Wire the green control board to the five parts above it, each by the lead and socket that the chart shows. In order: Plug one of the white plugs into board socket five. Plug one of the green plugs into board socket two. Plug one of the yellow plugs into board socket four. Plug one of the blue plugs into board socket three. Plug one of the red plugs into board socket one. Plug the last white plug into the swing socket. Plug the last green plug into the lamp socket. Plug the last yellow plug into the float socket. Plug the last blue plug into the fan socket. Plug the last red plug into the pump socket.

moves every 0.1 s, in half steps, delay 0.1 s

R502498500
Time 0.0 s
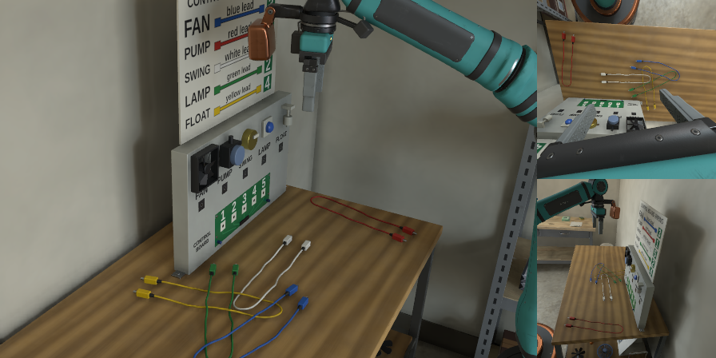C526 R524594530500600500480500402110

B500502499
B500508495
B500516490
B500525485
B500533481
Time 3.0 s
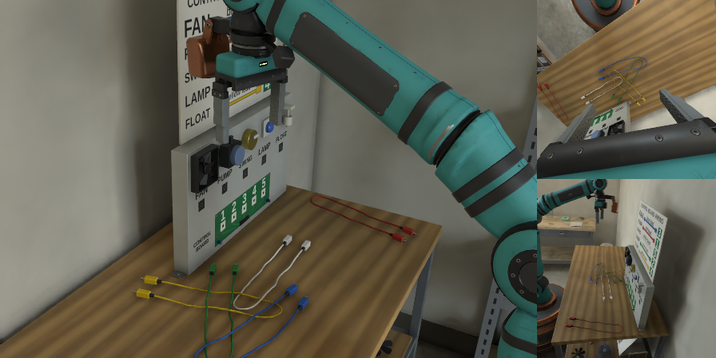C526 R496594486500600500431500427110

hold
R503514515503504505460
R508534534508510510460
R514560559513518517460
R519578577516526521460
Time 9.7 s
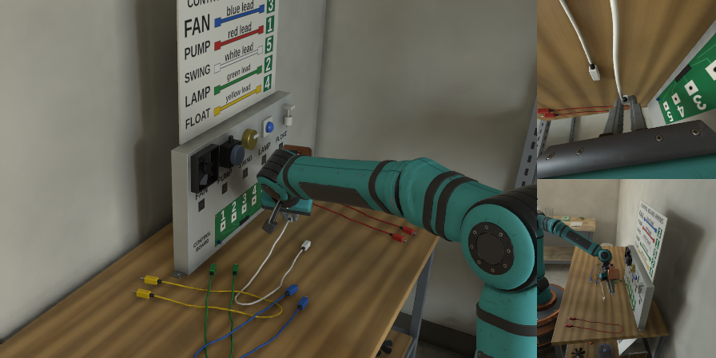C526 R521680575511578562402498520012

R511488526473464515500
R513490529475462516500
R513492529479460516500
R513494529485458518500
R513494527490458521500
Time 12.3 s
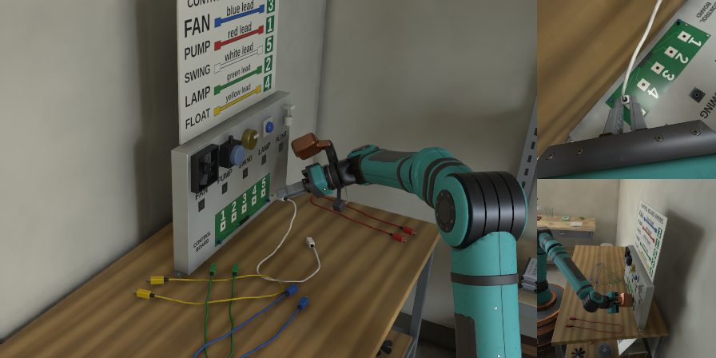C526 R514682604410544507464438430012

R481496507
R481498507
R483496505
R483494505502502500500
R482496507
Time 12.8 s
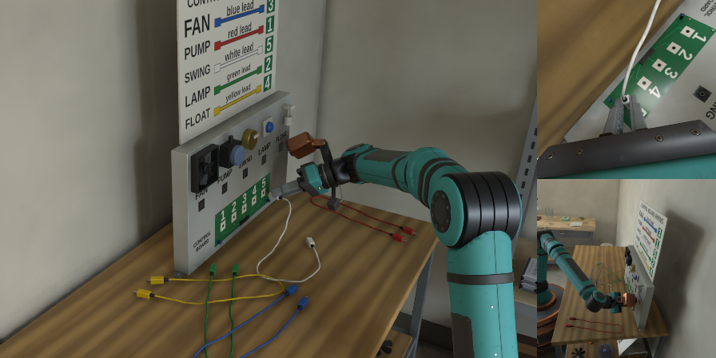C526 R510682606410544507464438430012

R481496507
R479498506
R479498506502502502500
R481500507
hold
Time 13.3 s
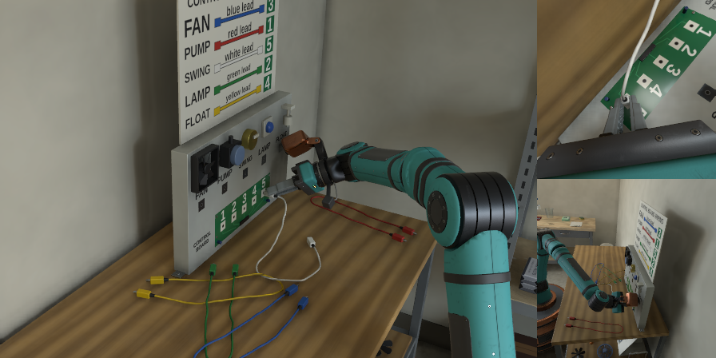C526 R507682607411544507464439430012

hold
hold
R487498502
R486498501
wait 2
R494496499500500502500
R503496496500500500500
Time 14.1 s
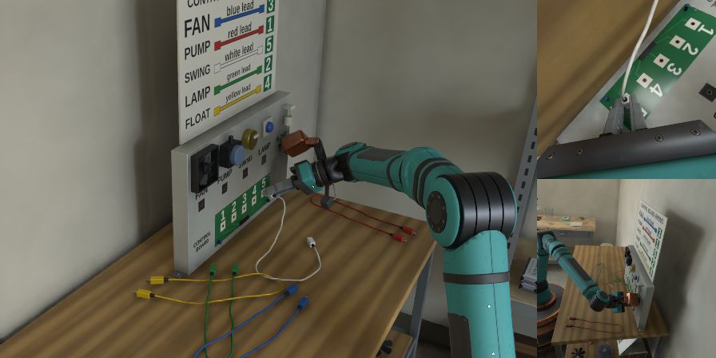C526 R507682608411544508464439430012

hold
R503496496
hold
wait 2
R501496496500500500510
hold
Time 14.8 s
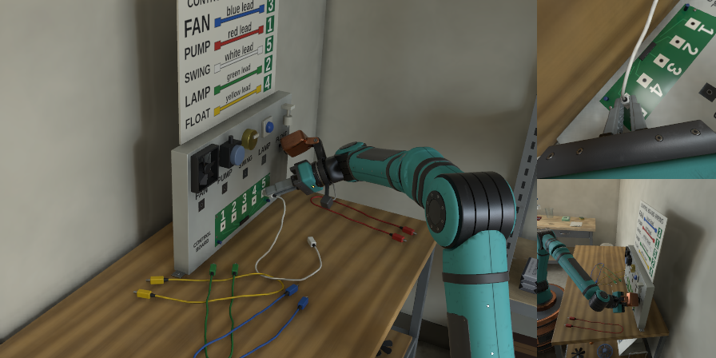C526 R507682608411544508464439430012

hold
hold
R509494494500500500510
R527490487
R548484472502502498500
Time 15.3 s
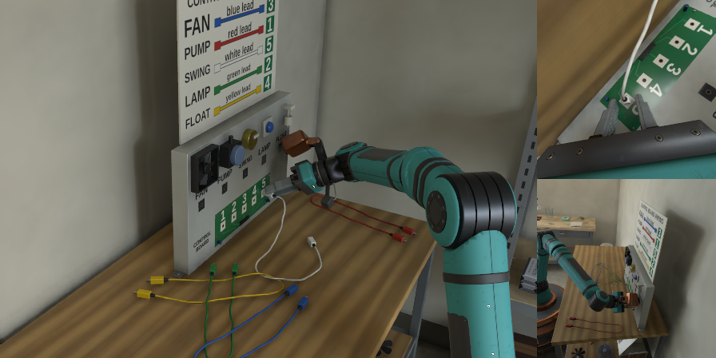C526 R507682607411544508464438430032

R561476454503504492500
R560470436504510487500
R547468419506516479500
R531470410507520473500
R515472405508524467500
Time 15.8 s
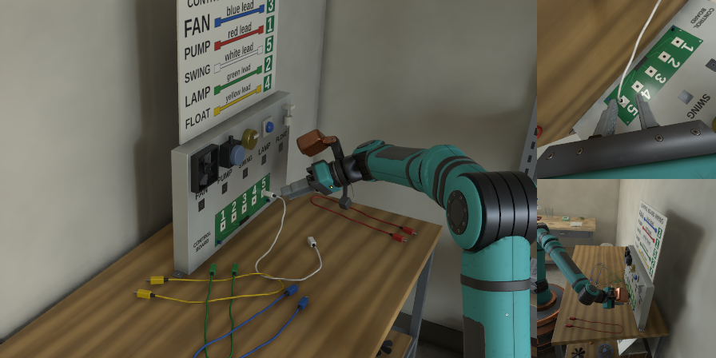C526 R518678597414550513456442431032

R503474403507526463500
R497474404505526460500
R491472403506526458500
R489474404503526460500
R485474404501528460500
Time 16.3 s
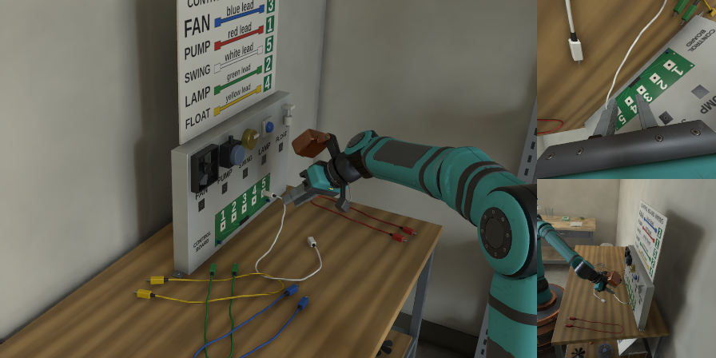C526 R519672577435569530431461440032

R483474403497528461500
R481476403493528462500
R477478402490530468500
R470480405494534479500
R462480408503536494500
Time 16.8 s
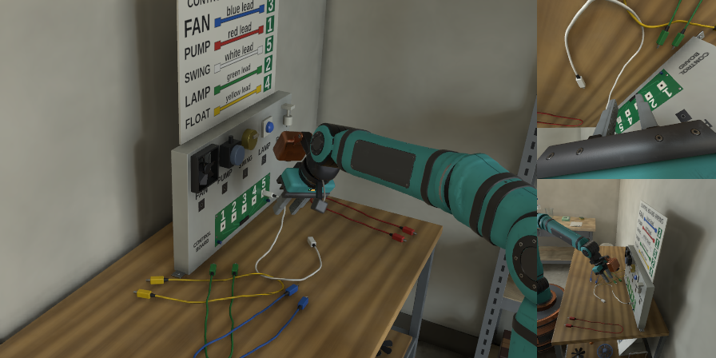C526 R515668556464585538411482457032

R453484414515534505500
R445488421527530509500
R435498431532526504500
R426506440535524500500
R420516451533524498500
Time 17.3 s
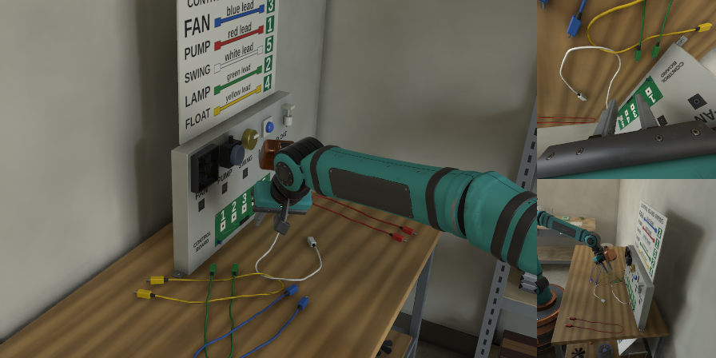C526 R504665538476580555403486479032

R418524461531524496500
R422536470530524491500
R429548479530524489500
R445552488528522489500
R469548501524520490500
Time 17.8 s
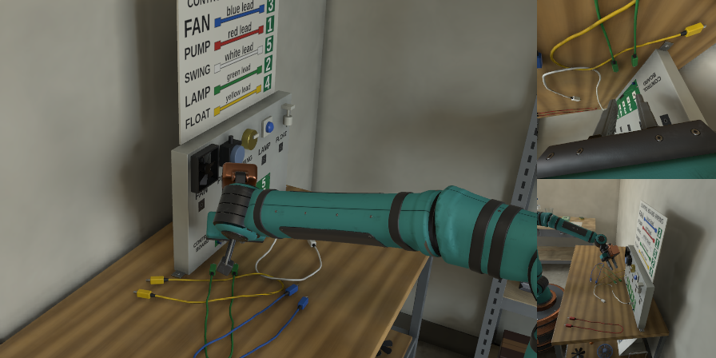C526 R486671530492565575400495494032

R491534506518514493500
hold
R504504503504504499500
hold
hold
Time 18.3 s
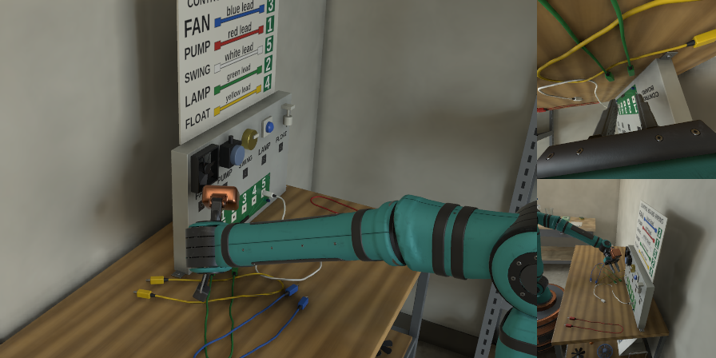C526 R482679531503555583400500504032

hold
hold
hold
R504498501
hold
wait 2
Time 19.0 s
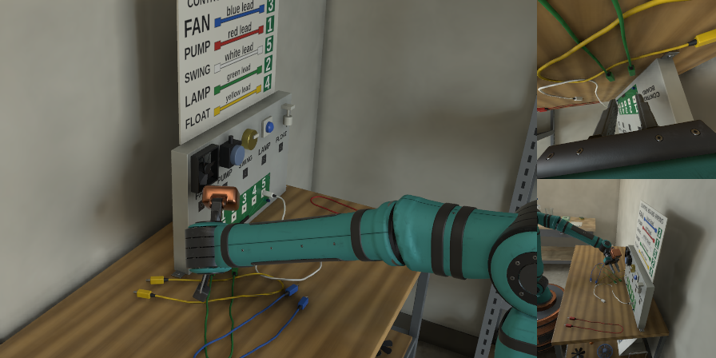C526 R483679531503555583400500504032

R494520509500498500500
R487540518500496500500
R479554527
R479550527500496502500
R484546521
R489542516500496502500
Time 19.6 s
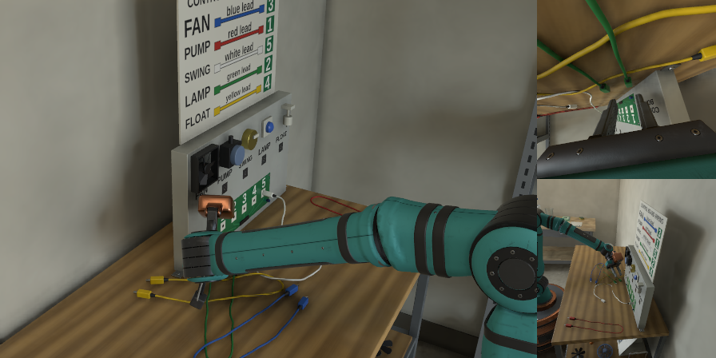C526 R479687535502556583400500502032

R494532509
R497520504500498500500
R500508500
R502502498
hold
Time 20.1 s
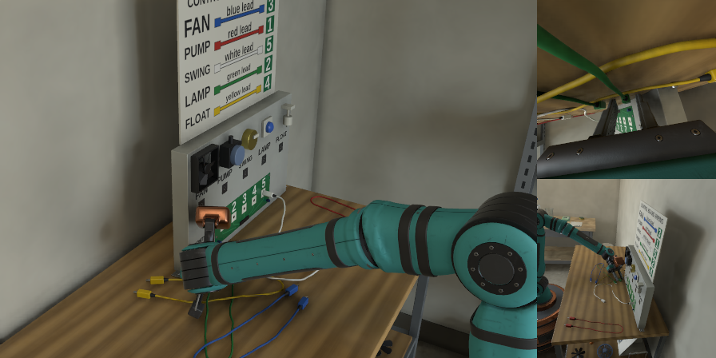C526 R478694537500556583400500500032

R502498498500500500468
hold
hold
hold
hold
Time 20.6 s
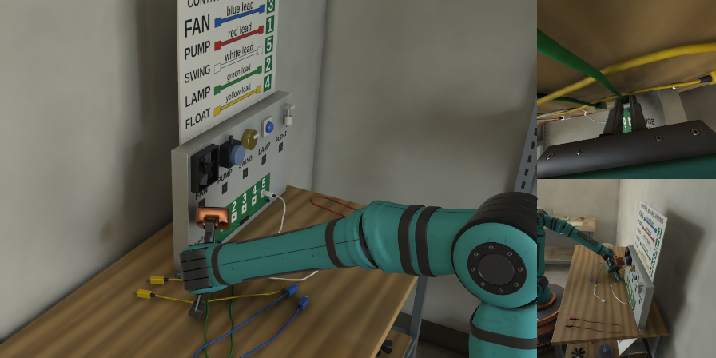C526 R478694537500556583400500500012

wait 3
R511488494498498502500
R520476489495496503500
R538460482489490506500
R548452480482484509500
R556454482476480510500
R558458484472478511500
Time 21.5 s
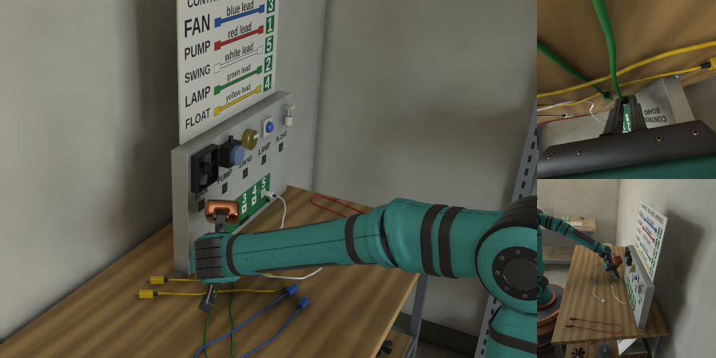C526 R483689535495560580400497496012

R557466490470476509500
R558468494468476508500
R559472499466476506500
R560476505467476504500
R559482513466474498500
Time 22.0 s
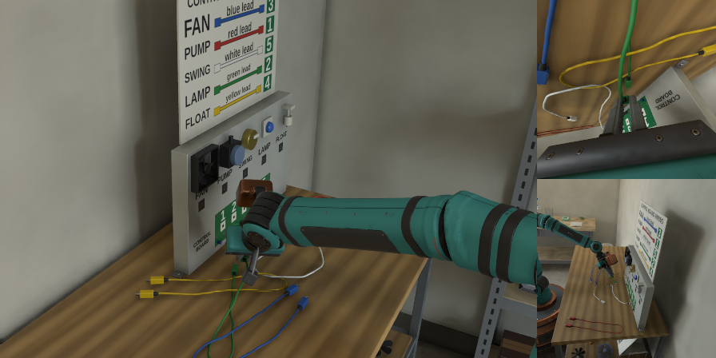C526 R495682532478576562403487480012

R555486522469472494500
R547488535475468493500
R541492544484466497500
R531496552496466509500
R524498559506468521500
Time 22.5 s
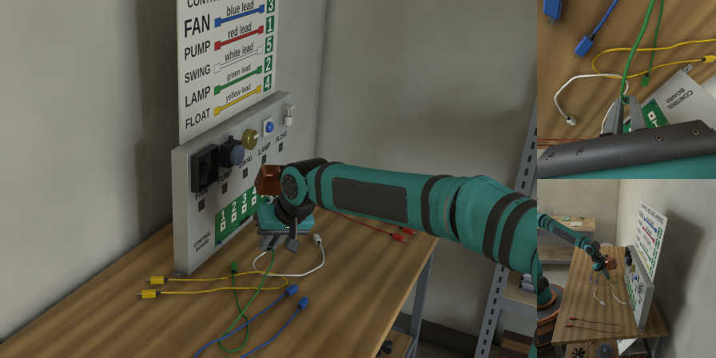C526 R507679538469587538409483463012

R515498562508472532500
R511498565508474536500
R502500565505476538500
R496502566503476539500
R487502563499476540500
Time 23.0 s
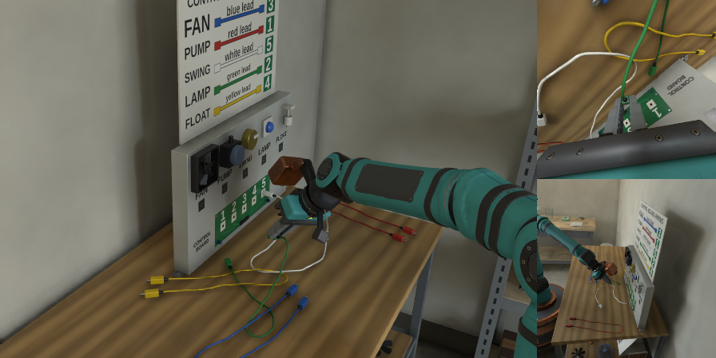C526 R510679552444576532424467443012

R479502559497476540500
R468502555495476540500
R458502549495476538500
R445506543494478535500
R438506538493480529500
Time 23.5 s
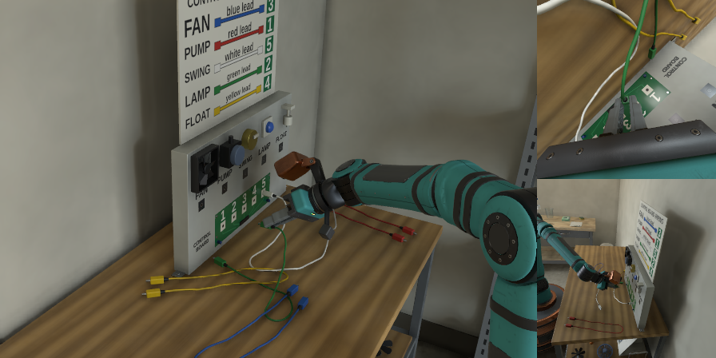C526 R505680565419556518448447433012

R444506526494486521500
R458502517497490514500
R477500506
hold
hold
